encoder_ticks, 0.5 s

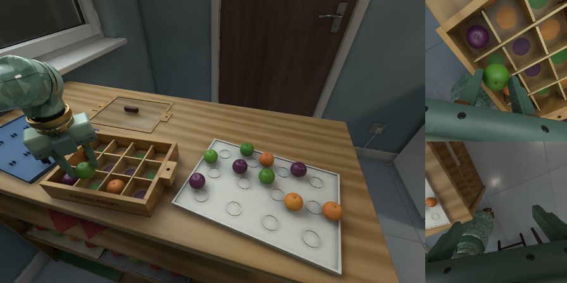R joints 136 52 -99 76 -131 143 149, 542 -384 303, 0 0 -100, 0 -100 0, 110. L joints 93 100 -78 126 127 -109 -59, 354 450 97, 1 0 -100, 86 -51 1, 41. Torso joints 216. Base. Head 26 41. Camera 197 37 457, 68 33 -66, 44 -90 0
3598,2645,917,2915,558,3678,3738,110,3104,3186,1163,3487,3493,812,1378,41,216,0,0,2048,2345,2516

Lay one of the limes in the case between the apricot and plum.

3598,2645,917,2915,558,3678,3738,110,3065,3179,1099,3484,3382,928,1330,40,216,0,0,2048,2345,2516
